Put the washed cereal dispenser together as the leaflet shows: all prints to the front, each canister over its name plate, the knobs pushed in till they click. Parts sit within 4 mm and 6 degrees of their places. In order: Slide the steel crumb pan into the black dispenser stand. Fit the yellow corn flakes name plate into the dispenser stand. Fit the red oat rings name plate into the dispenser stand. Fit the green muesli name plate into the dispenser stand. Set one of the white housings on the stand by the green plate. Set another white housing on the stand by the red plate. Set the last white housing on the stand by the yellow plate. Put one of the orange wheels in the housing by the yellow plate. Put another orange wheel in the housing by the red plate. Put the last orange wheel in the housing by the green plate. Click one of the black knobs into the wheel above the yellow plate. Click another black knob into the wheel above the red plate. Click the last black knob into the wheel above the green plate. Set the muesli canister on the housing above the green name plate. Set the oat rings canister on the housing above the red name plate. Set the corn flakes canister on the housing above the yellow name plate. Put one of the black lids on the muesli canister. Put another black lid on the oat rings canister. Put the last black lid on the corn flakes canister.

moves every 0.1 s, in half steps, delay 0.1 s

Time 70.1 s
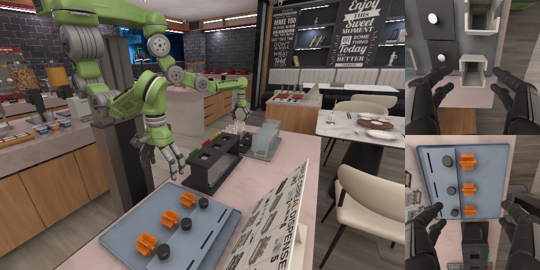C523 R466579379500600500416500554107t519438646i518561647m482561647r482438647e409537428 L569607577500600500416500554065t518540647i518459647m482459647r482541647e497536550

L497536502502502499500t500496500i500505500m500505500r500495500
L496532500t500496500i500505500m500505500r500495500
L497520499t500499500i500501500m500501500r500499500
Lt500487498i500520496m500520496r500480496
Lt500475493i500537488m500537488r500463488
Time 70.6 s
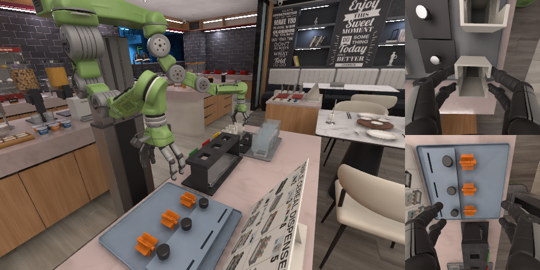C523 R466579379500600500416500554107t519438646i518561647m482561647r482438647e409537428 L569614577500600501416500554055t518536647i518465646m482465646r482536646e498537550

Lt500468489i500546481m500546481r500454481
Lt500471491i500541484m500541484r500458484
Lt500475493i500537487m500537487r500463487
L497492499t500480495i500532491m500532491r500469491
L497452499t500481496i500529492m500529492r500471492
L498406497t500482496i500528493m500528493r500472493
L495384489t500483496i500527493m500527493r500473493
